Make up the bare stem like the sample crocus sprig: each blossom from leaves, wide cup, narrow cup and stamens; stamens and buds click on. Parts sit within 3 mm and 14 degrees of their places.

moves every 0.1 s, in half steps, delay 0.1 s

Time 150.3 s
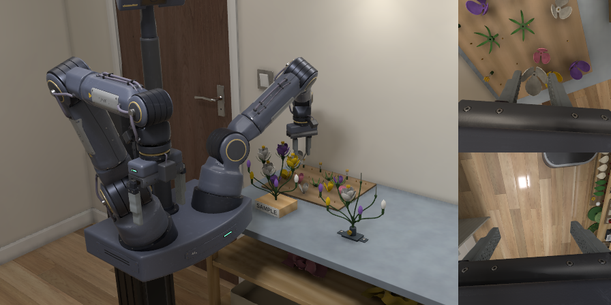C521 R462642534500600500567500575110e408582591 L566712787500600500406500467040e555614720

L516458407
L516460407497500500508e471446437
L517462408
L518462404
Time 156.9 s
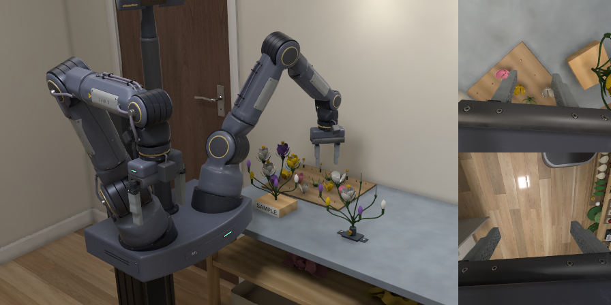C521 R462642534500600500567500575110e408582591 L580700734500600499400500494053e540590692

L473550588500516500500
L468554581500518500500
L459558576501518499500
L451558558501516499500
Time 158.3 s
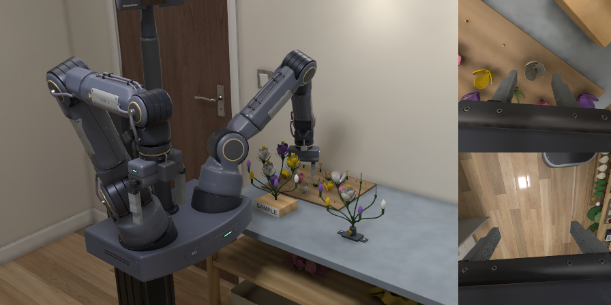C521 R462642534500600500567500575110e408582591 L564728762500600499402500519053e554608714

L498498496
hold
hold
hold
L497518500500500500492
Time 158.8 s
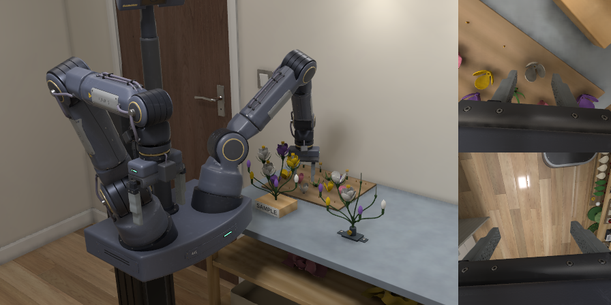C521 R462642534500600500567500575110e408582591 L564727761500600499402500519053e554608714

L496538502
L497538503
L499524501
L499512499
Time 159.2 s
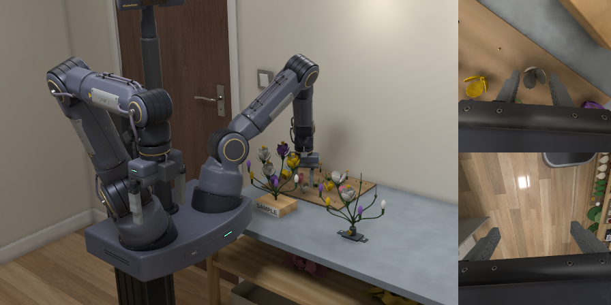C521 R462642534500600500567500575110e408582591 L564734762500600499402500519045e556612716

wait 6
L499498501
hold
hold
hold
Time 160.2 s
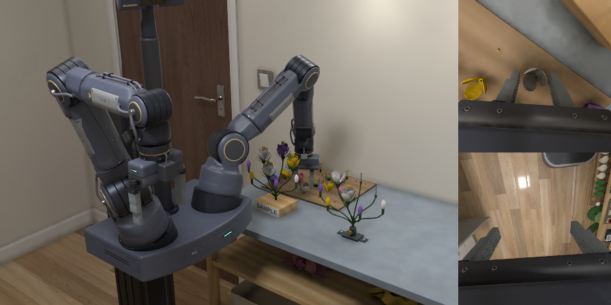C521 R462642534500600500567500575110e408582591 L564735762500600499402500519045e557613717

L499500501500500500497
L499500501500500500496
hold
hold
L497498500500500500497
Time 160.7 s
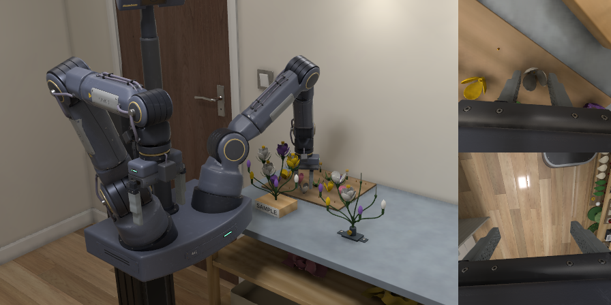C521 R462642534500600500567500575110e408582591 L564735762500600499402500519041e557613717

hold
L499498499501500499497
hold
L499498499500500500497
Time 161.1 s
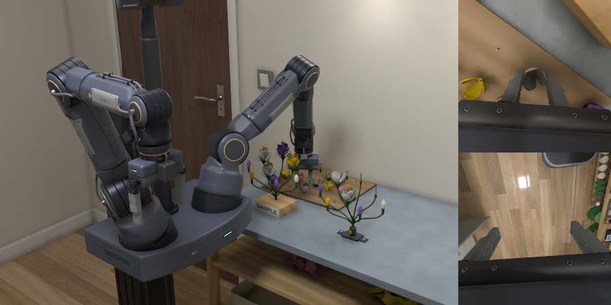C521 R462642534500600500567500575110e408582591 L564735762500600500402500519035e556613717

hold
hold
L499498501500500500497
hold
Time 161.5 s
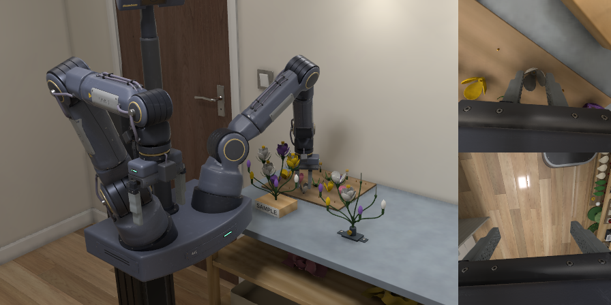C521 R462642534500600500567500575110e408582591 L564735762500600500402500519032e557613717

hold
L499492499
L499480499500500500497
L502464489500500500496
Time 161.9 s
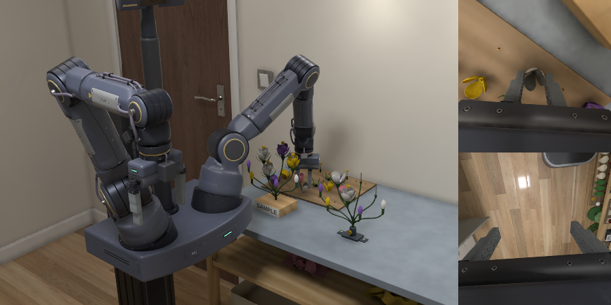C521 R462642534500600500567500575110e408582591 L564734762500600500402500519030e556613716

L512450468500500500508
L522440448
L529436437500500500508
L531436434
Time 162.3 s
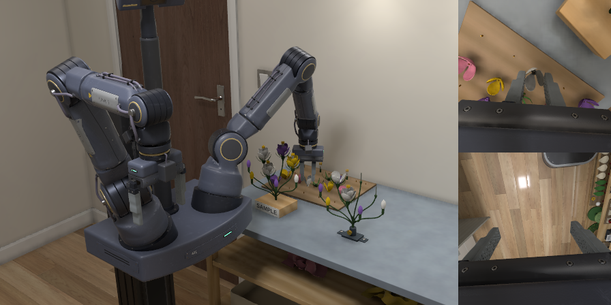C521 R462642534500600500567500575110e408582591 L568723754500600500402500519028e553605709

L533436433
L533438433e463460448
L534438431
L535438430
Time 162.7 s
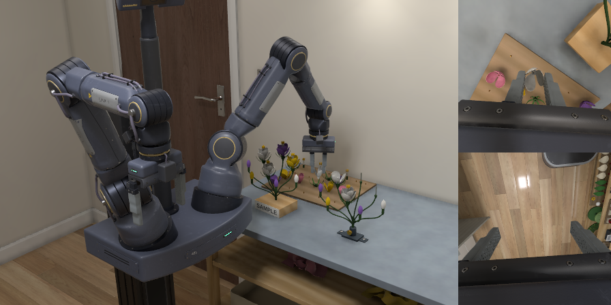C521 R462642534500600500567500575110e408582591 L576709739500600500402500519028e544594697

L535438430
L532440427
L531440426
L528442426
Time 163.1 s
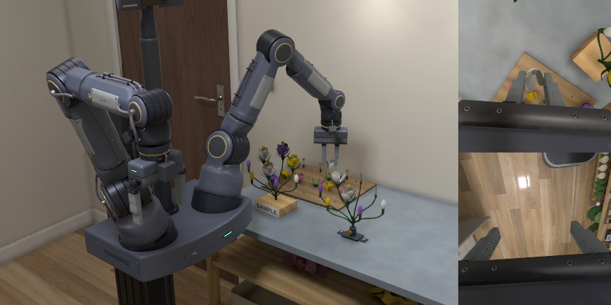C521 R462642534500600500567500575110e408582591 L583695723500600500402500519027e534587691

L525444421
L518448417
L506454415
L490474421e467488501
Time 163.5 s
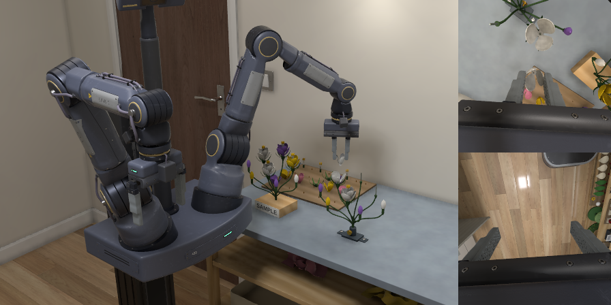C521 R462642534500600500567500575110e408582591 L588684705500600500402500519027e525583689

L472502435e472490505
L471522461e486494501
L482528484e504500490
L494522498
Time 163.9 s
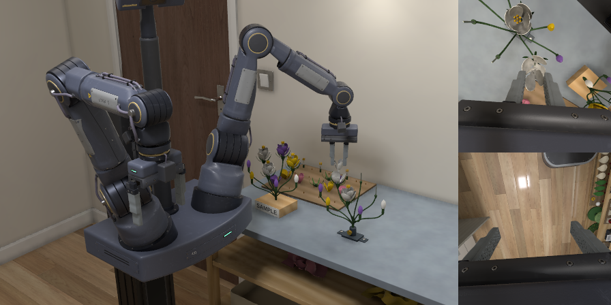C521 R461642534500600500567500575110e408582591 L584685693500600500402500519027e520581690

hold
hold
hold
hold
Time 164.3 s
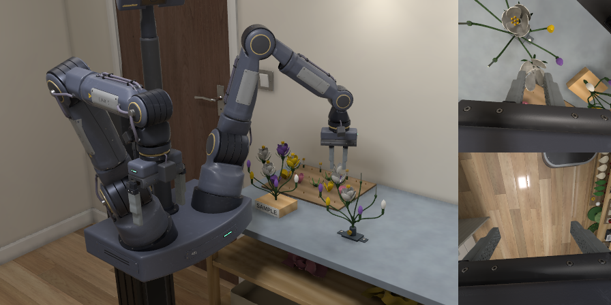C521 R462642534500600500567500575110e408582591 L584687693500600500402500519027e521581688

L499500501
L500504503
L499508504
L497508503
L497508500
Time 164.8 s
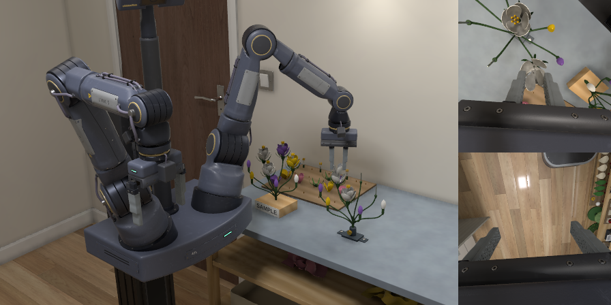C521 R462642534500600500567500575110e408582591 L584688693500600500402500519027e522582687

L499510501
L499512501
L499510501
L499508501
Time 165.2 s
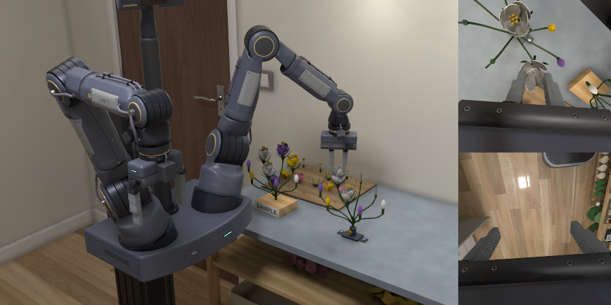C521 R462642534500600500567500575110e408582591 L584690693500600500402500519027e524582685

hold
hold
hold
L497498500500500500516
hold
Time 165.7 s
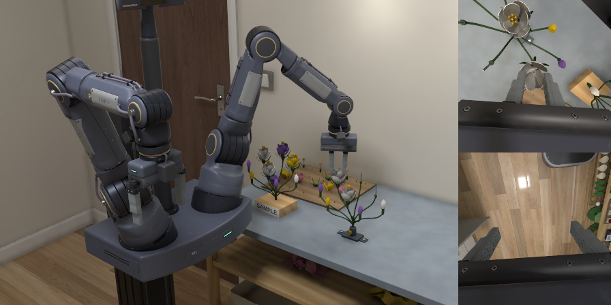C521 R462642534500600500567500575110e408582591 L584692693500600500402500519027e525582685

hold
hold
hold
hold
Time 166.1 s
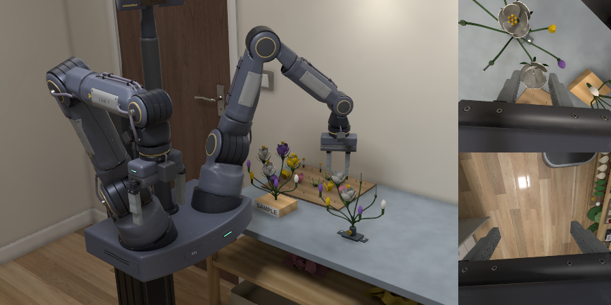C521 R462642534500600500567500575110e408582591 L584692693500600500402500519043e525582685

L499492501
L499480501
L501474517
L507478546501500499500
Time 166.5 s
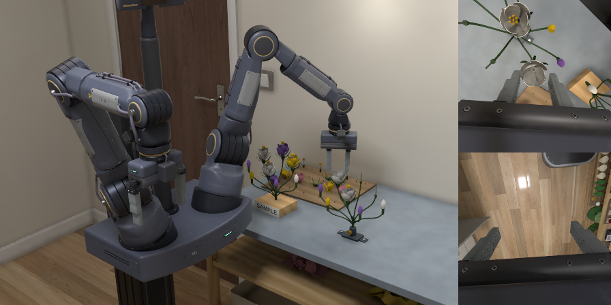C521 R462642534500600500567500575110e408582591 L584689693500600500402500519043e523582686

L510490576504500498500
L511508593
L512520598503500500500
L512528604504500498500
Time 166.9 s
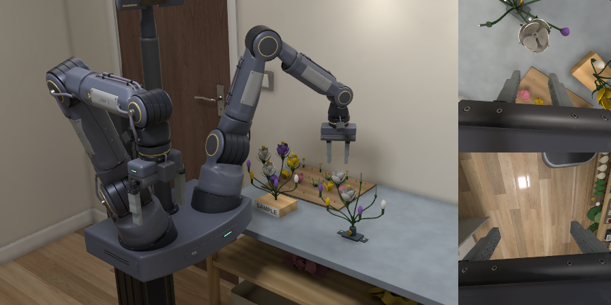C521 R461642534500600500567500575110e408582591 L586689710500600502402500519043e525583689

L512530601504500498500
L510532603504500498500
L510534603504500498500
L509536599504500498500
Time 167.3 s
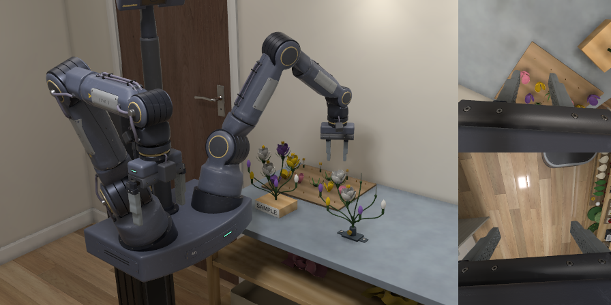C521 R462642534500600500567500575110e408582591 L589696732501600505402500519043e538589690

L510536597504500498500
L512536598504500498500
L514538598504500498500
L516538597504500498500
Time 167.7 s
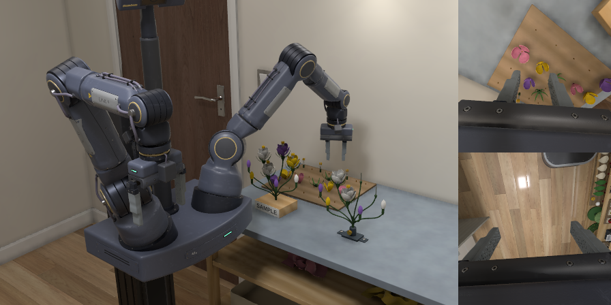C521 R462642534500600500567500575110e408582591 L592704754501600507402500520043e551599697

L518540594504500498500
L523542595504498498500
L530542593506498500500
L536542586504500498500
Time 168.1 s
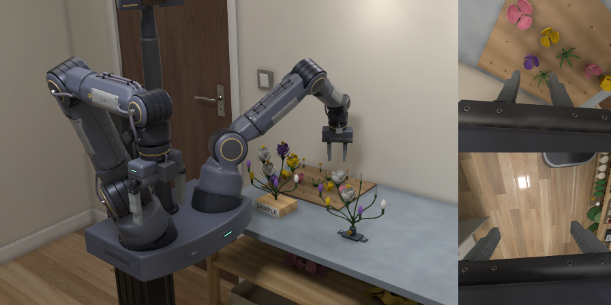C521 R462642534500600500567500575110e408582591 L597714775502600510402500519043e561614709

L544544574504500498500
L552540556505500497500
L547536534
L526528513
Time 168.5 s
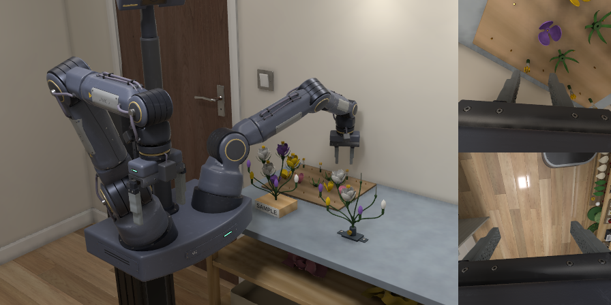C521 R462642534500600500567500575110e408582591 L608723790502599513402500520043e566633721

L510518501
L503506500
hold
L499498499
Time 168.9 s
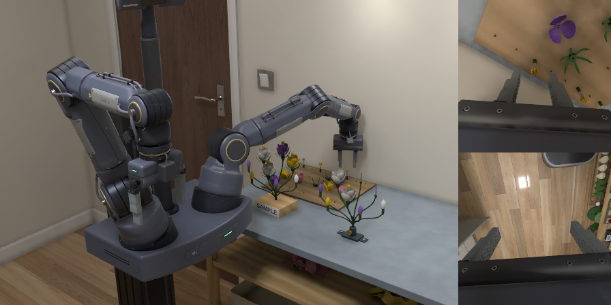C521 R462642534500600500567500575110e408582591 L610727791503599513402500519043e567640723

hold
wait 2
L497496497
hold
hold
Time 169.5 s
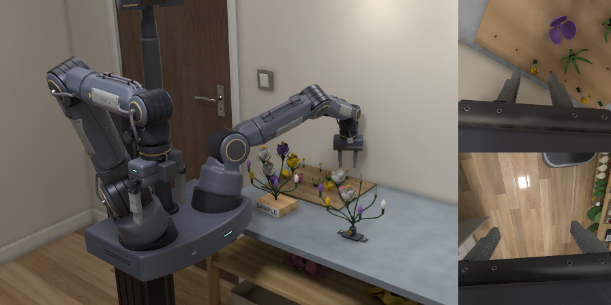C521 R462642534500600500567500575110e408582591 L610727790503599513402500519043e567639723

hold
L497510500501500501477
L497522500
L499524499500498500500
L497516500
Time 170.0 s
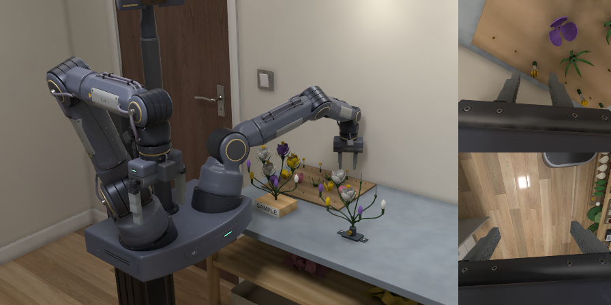C521 R462642534500600500567500575110e408582591 L610730790502599514402499519043e568641723

hold
hold
L499498499
hold
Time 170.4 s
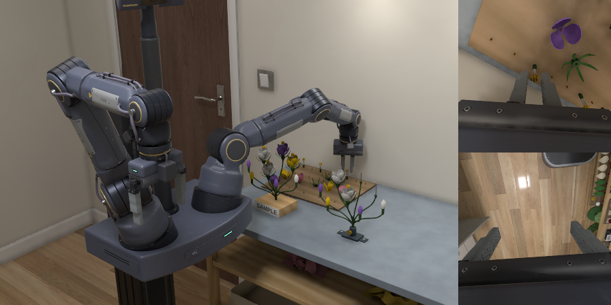C521 R462642534500600500567500575110e408582591 L610732790502599513402500518020e568643723

hold
hold
L497496500500500500493
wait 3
L499498499501500499495
hold
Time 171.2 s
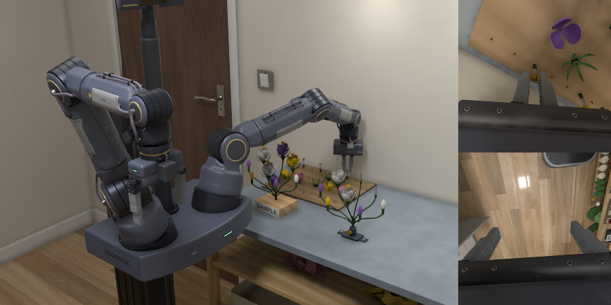C521 R462642534500600500567500575110e408582591 L610732790502599514402500518011e568643723

L499498499500500500496
hold
L497492500
L497478500
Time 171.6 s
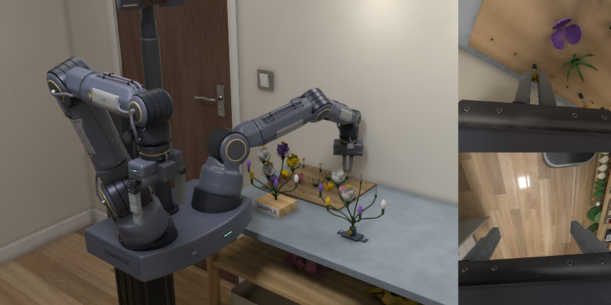C521 R462642534500600500567500575110e408582591 L610732790502599514402500518011e568642723

L493462483
L486452456
L480446432e499422438
L475440416e493416427
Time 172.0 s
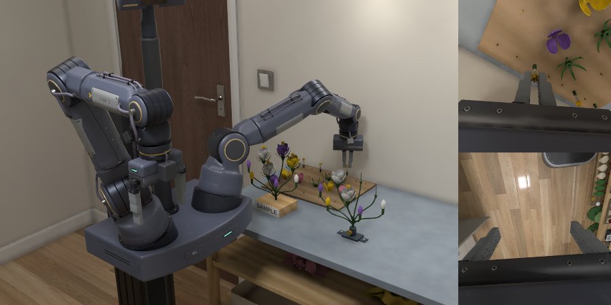C521 R462642534500600500567500575110e408582591 L609724784503599514402500519011e568634719

L472440411
L472442411
L472442408
L473444410499502501500
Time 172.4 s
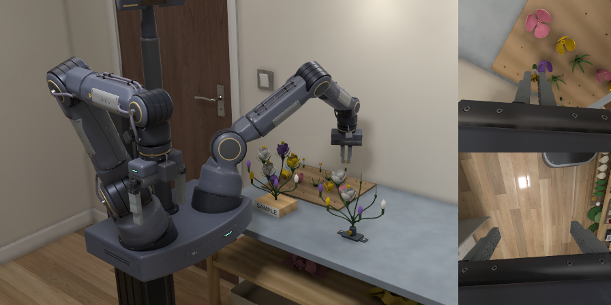C521 R462642534500600500567500575110e408582591 L603711765503599514402500519011e564615703

L473444410
L473444410
L473446410
L473446410
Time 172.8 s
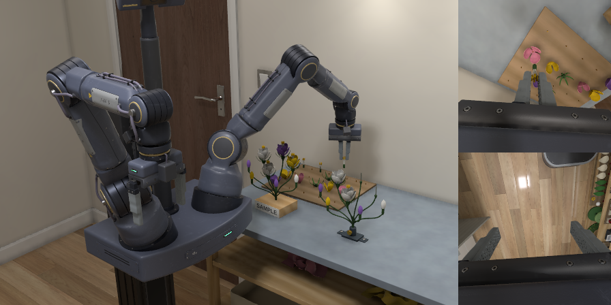C521 R462642534500600500567500575110e408582591 L598699744503599514402500519011e552600691

L473448410
L473450410e430456467
L472450405e427460470
L472452405e428466476
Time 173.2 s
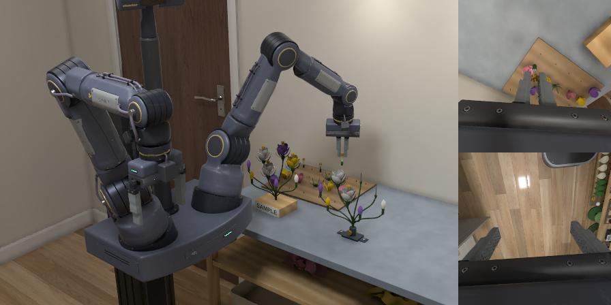C521 R462642534500600500567500575110e408582591 L592688724503599514402500519011e537588683

L473454404e431472476
L473458401
L475476408
L478498419
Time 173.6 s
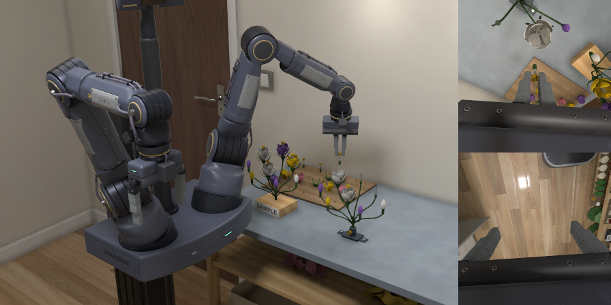C521 R461642534500600500567500575110e408582591 L587679703503599514402500519011e522582677

L484516446
L493528475
L498524496
L500510503
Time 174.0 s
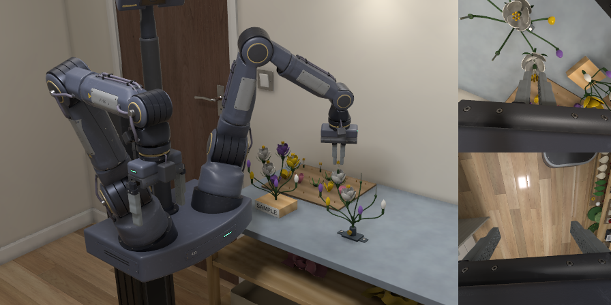C521 R462642534500600500567500575110e408582591 L584683693502599514402499519011e519582671

hold
hold
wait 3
L499500504
hold
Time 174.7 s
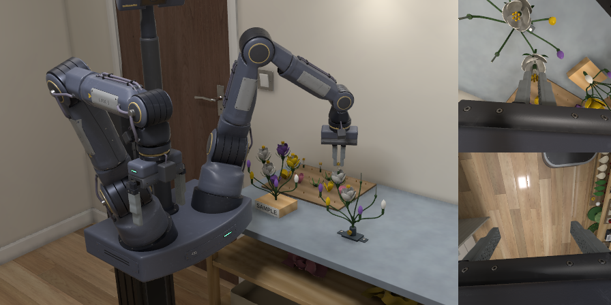C521 R462642534500600500567500575110e408582591 L584684693502599514402500519011e520582671

hold
L499500501
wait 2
L497504503
L497508503
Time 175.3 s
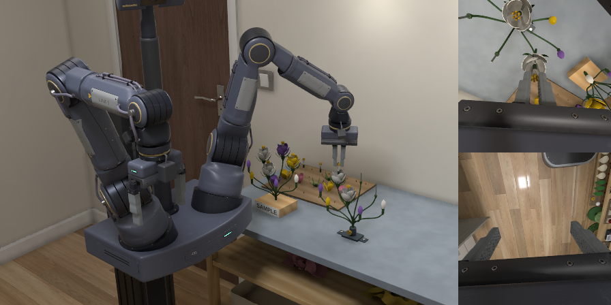C521 R462642534500600500567500575110e408582591 L584684693502599514402500519011e520582671

L497508503
L496508502
L497510500
L499512501
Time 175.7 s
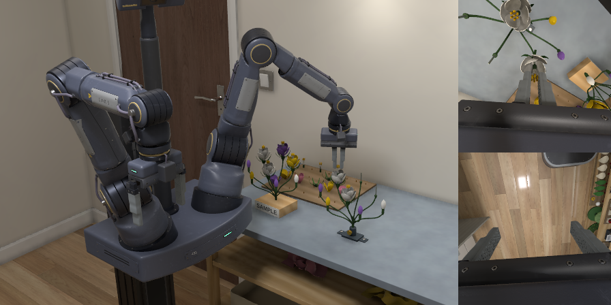C521 R462642534500600500567500575110e408582591 L584687694502599514402500519011e521582671

L497516503
L497518503
L497514503
L497512503
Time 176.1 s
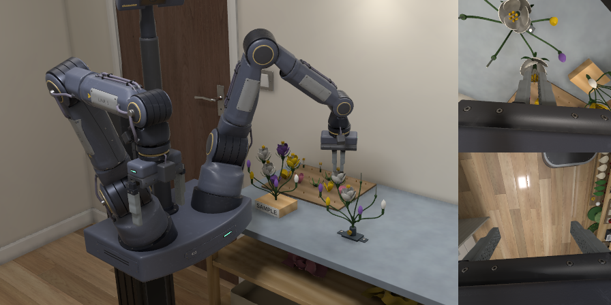C521 R461642534500600500567500575110e408582591 L584689694503599514402500519011e523583670

L497506503
L497500503
L497498503
hold
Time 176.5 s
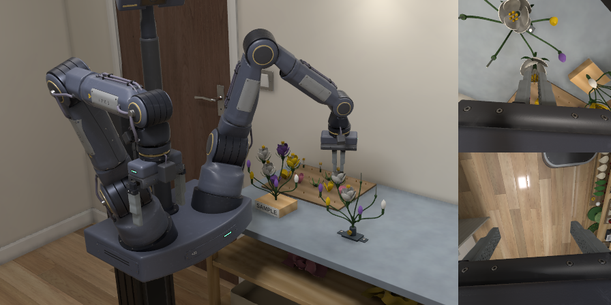C521 R462642534500600500567500575110e408582591 L584689694503599514402500519011e522583670

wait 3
L497496503
hold
hold
L499498501500500500500
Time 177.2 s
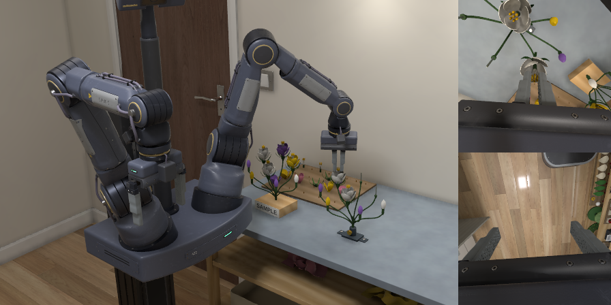C521 R462642534500600500567500575110e408582591 L584689694503599513402500519011e522583671

hold
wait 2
L499498501500500500540
L499498501500500500540
L499498501500500500540
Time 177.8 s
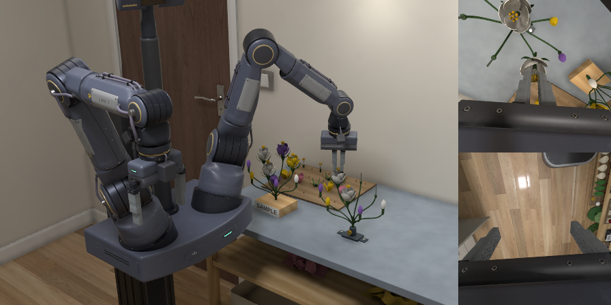C521 R462642534500600500567500575110e408582591 L584689694503599513402500519011e522583671

L499498501500500500540
L499500501500500500531
hold
hold
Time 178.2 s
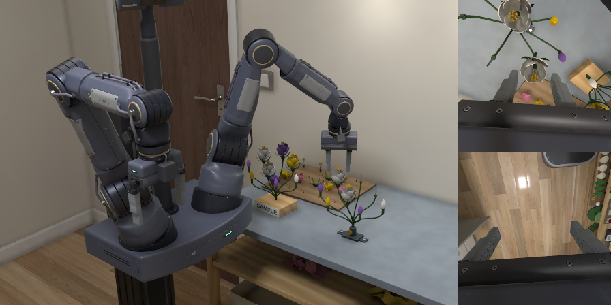C521 R462642534500600500567500575110e408582591 L584689694503599513402500519051e522583671

L497498500
L496492502
L497480503
L497478516
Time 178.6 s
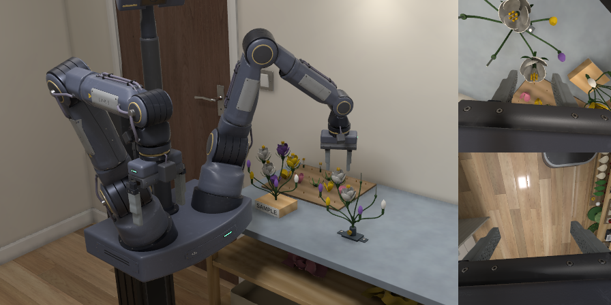C521 R462642534500600500567500575110e408582591 L584688694503599513402500519053e522583671

L494498549
L495520578
L493534595
L492540600
